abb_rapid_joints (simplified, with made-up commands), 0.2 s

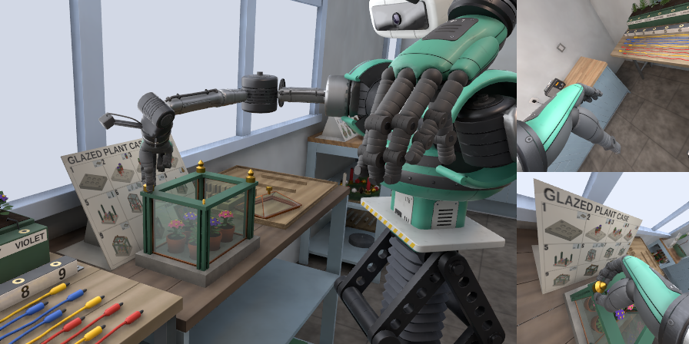R joints 91 26 -93 70 61 -110 126, 570 -225 210, 0 -1 -100, 5 -100 1, 20, tips 15 28 124, 24 65 125, 6 63 125, -10 42 56, -22 42 51. L joints 67 122 -35 120 99 -80 32, 300 485 450, 0 1 -100, -91 -42 0, 96, tips 15 12 123, 21 -106 124, 4 -106 125, -13 -107 122, -28 -104 102. Torso joints 367. Base. Camera 528 887 550, -19 -95 -26, -98 18 5
T_ROB_R: MoveAbsJ [90.5,26.3,-93.1,69.7,61.0,-110.3,126.2], v10, fine, tool0;
T_ROB_R: g_MoveTo 20.4;
T_ROB_R: Set_thumb [14.9,28.5,123.9];
T_ROB_R: Set_index [24.3,64.8,125.5];
T_ROB_R: Set_middle [6.3,62.8,124.7];
T_ROB_R: Set_ring [-10.1,42.5,56.1];
T_ROB_R: Set_little [-22.0,41.6,50.8];
T_ROB_L: MoveAbsJ [67.0,122.1,-34.8,119.6,99.3,-80.5,31.9], v10, fine, tool0;
T_ROB_L: g_MoveTo 96.0;
T_ROB_L: Set_thumb [15.1,12.0,123.1];
T_ROB_L: Set_index [21.1,-105.7,124.2];
T_ROB_L: Set_middle [4.0,-106.2,125.3];
T_ROB_L: Set_ring [-12.5,-106.9,121.5];
T_ROB_L: Set_little [-28.1,-104.4,102.2];
Set_torso [366.9];
Set_base [0.0,0.0,0.0];

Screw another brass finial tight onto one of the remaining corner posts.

T_ROB_R: MoveAbsJ [92.5,32.5,-95.4,80.2,58.6,-103.0,115.9], v300, fine, tool0;
T_ROB_R: g_MoveTo 24.0;
T_ROB_R: Set_thumb [14.9,26.5,123.9];
T_ROB_R: Set_index [24.3,66.7,125.5];
T_ROB_R: Set_middle [6.3,65.3,124.7];
T_ROB_R: Set_ring [-10.6,41.9,56.7];
T_ROB_R: Set_little [-21.4,41.8,51.4];
T_ROB_L: MoveAbsJ [67.0,122.1,-34.7,119.6,99.4,-80.6,31.9], v10, fine, tool0;
Set_base [-0.1,-0.1,0.0];
